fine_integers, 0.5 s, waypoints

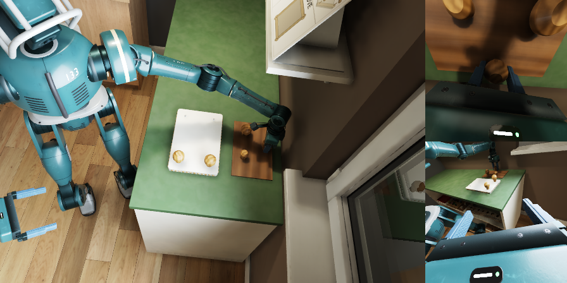R 425 -118 237, -7 95 -32, 100 8 2, 110. L 381 699 35, 1 0 -100, -79 61 -1, 44. Base. Camera 862 98 1165, -43 30 -85, 41 91 11
42497,-11831,23672,-13677,-15003,-10119,11000,38075,69939,3451,-13865,28071,-25,4374,0,0,0

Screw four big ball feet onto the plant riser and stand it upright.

42497,-11832,23671,-13677,-15003,-10119,11000,37546,69692,10182,-15759,25606,838,3272,8,-14,-1
